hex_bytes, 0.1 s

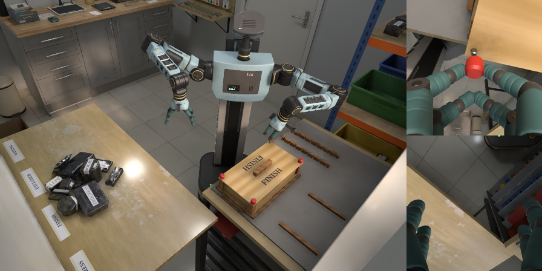R -88 845 1087, 0 100 0, 100 0 -5, 112, tips 19 -66 131, 19 66 131, -19 66 131, -19 -66 131. L 355 906 1066, -29 94 19, -54 0 -84, 15, tips 19 16 130, 19 -16 130, -19 -5 127, -19 5 127. Base. Camera 1850, 2 65 76, 100 -3 0

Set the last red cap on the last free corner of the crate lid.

8008008008008008000008008008008008008008008008008008008008127F8837800800800FFF800800800800800800800800800800800800800800800
